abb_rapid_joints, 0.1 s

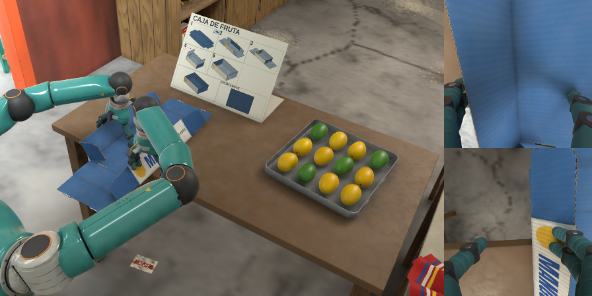R joints 126 58 -79 89 102 -91 -30, 567 -121 857, 0 1 -100, 1 100 1, 86, tips 0 -51 145, 12 54 146, -12 51 147. L joints 124 32 -74 49 -98 102 -53, 661 101 833, 2 22 -98, -9 -97 -22, 126, tips 0 76 145, 12 -74 147, -12 -74 147. Torso joints 311. Base. Camera -225 -820 1839, 66 38 -64, 53 -85 5
T_ROB_R: MoveAbsJ [125.8,57.6,-79.2,88.7,101.6,-90.9,-30.5], vmax, fine, tool0;
T_ROB_R: g_MoveTo 86.1;
T_ROB_R: Set_thumb [0.0,-51.1,145.5];
T_ROB_R: Set_index [11.5,53.6,146.1];
T_ROB_R: Set_middle [-11.5,50.6,146.6];
T_ROB_L: MoveAbsJ [123.7,32.4,-73.8,49.5,-98.4,102.3,-52.7], vmax, fine, tool0;
T_ROB_L: g_MoveTo 126.1;
T_ROB_L: Set_thumb [0.0,75.7,145.1];
T_ROB_L: Set_index [11.5,-74.0,146.6];
T_ROB_L: Set_middle [-11.5,-73.9,146.6];
Set_torso [311.2];
Set_base [0.0,0.0,0.0];

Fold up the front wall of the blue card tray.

T_ROB_R: MoveAbsJ [122.4,64.9,-76.7,91.2,104.8,-86.1,-35.3], vmax, fine, tool0;
T_ROB_R: g_MoveTo 88.7;
T_ROB_R: Set_thumb [0.0,-51.9,145.5];
T_ROB_R: Set_index [11.5,58.4,146.1];
T_ROB_R: Set_middle [-11.5,50.4,146.7];
T_ROB_L: MoveAbsJ [123.7,30.4,-75.3,47.8,-99.5,102.6,-52.5], vmax, fine, tool0;
T_ROB_L: Set_thumb [0.0,80.1,143.3];
Set_torso [309.0];
Set_base [0.0,-0.1,0.0];
